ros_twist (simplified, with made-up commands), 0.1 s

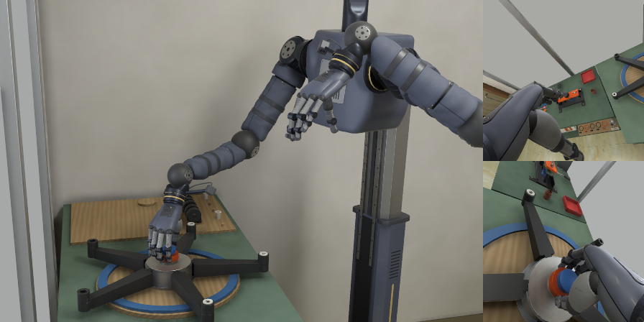R 590 -83 91, -1 0 -100, 76 64 -1, 47, tips 5 16 124, 24 75 125, 5 80 125, -12 74 122, -27 86 110. L 439 331 509, 0 0 -100, -100 0 0, 96, tips 15 12 123, 21 -106 124, 4 -106 125, -13 -107 122, -28 -104 102. Base. Camera 1242 1352 796, -50 -82 -27, -86 52 2

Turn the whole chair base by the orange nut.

right_twist: {linear: {x: -0.007, y: -0.001, z: -0.007}, angular: {x: -0.01, y: 0.00, z: -1.12}}
right_gripper: {position: 0.032}
right_thumb: {thumb_x: 0.017, thumb_y: 0.005, thumb_z: -0.002}
right_index: {index_x: 0.000, index_y: 0.000, index_z: 0.000}
right_middle: {middle_x: 0.000, middle_y: 0.000, middle_z: 0.000}
right_ring: {ring_x: 0.000, ring_y: 0.000, ring_z: 0.000}
right_little: {little_x: 0.000, little_y: 0.000, little_z: 0.000}
left_twist: {linear: {x: 0.000, y: 0.000, z: 0.000}, angular: {x: 0.00, y: 0.00, z: 0.00}}
left_gripper: {position: 0.096}
left_thumb: {thumb_x: 0.000, thumb_y: 0.000, thumb_z: 0.000}
left_index: {index_x: 0.000, index_y: 0.000, index_z: 0.000}
left_middle: {middle_x: 0.000, middle_y: 0.000, middle_z: 0.000}
left_ring: {ring_x: 0.000, ring_y: 0.000, ring_z: 0.000}
left_little: {little_x: 0.000, little_y: 0.000, little_z: 0.000}
cmd_vel: {linear: {x: 0.000, y: 0.000}, angular: {z: 0.00}}
